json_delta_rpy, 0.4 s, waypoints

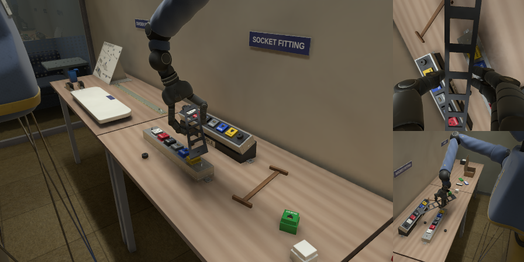R 635 -170 954, 32 -19 -93, -80 47 -37, 56, tips 0 -40 176, 15 39 178, -15 39 178. Base. Camera 92 -992 1396, 51 75 -43, 82 -58 -4

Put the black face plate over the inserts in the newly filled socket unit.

{"arm": {"position": {"x": -35.3, "y": 88.8, "z": -12.6}, "rotation": {"roll": 2.5, "pitch": 4.0, "yaw": 17.6}, "grip": 0.27, "thumb": {"thumb_x": 0.0, "thumb_y": 11.3, "thumb_z": -2.0}, "index": {"index_x": 0.0, "index_y": -8.9, "index_z": -1.0}, "middle": {"middle_x": 0.0, "middle_y": -8.1, "middle_z": -1.2}}}
